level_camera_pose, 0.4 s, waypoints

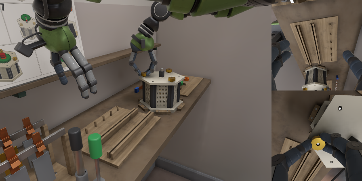R 26 211 740, 3 100 0, 100 -3 4, 14, tips 0 -16 144, 12 14 146, -12 17 146. L -151 149 431, 15 98 15, -72 0 69, 99, tips 0 59 146, 12 -58 147, -12 -57 147. Base. Camera 351, -1 36 93, 100 3 0
R506553435503600500600497504014t500500500i500500500m500500500 L462537358515598515428500569099t500500500i500500500m500500500 B500500500

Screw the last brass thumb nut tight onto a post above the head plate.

R506552435503600500599497510004t500499500i500499500m500499500 L462537358515598515428500569100
